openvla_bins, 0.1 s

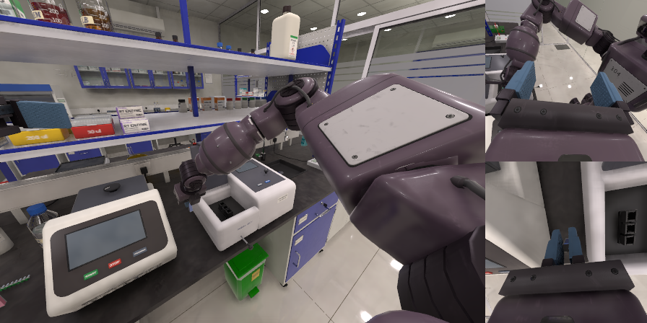R -203 146 609, -31 63 71, 79 -24 56, 12. L -280 -49 206, 98 -2 20, 19 42 -89, 94. Camera 1387, 0 -91 -40

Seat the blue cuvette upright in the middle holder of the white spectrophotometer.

141 121 135 127 129 129 0 128 128 128 128 128 128 255
